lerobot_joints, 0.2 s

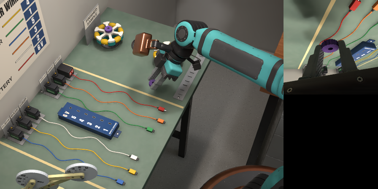R joints 11 -19 122 32 64 -73, 526 15 82, 34 41 -85, -77 64 1, 28. Camera -41 738 1164, 41 -47 -78, -78 -63 -2
{"j1.pos": 11.2, "j2.pos": -18.6, "j3.pos": 122.3, "j4.pos": 31.8, "j5.pos": 63.7, "j6.pos": -72.8, "grip.pos": 26}

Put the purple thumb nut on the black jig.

{"j1.pos": 19.0, "j2.pos": -15.7, "j3.pos": 118.8, "j4.pos": 31.3, "j5.pos": 65.2, "j6.pos": -74.4, "grip.pos": 1}
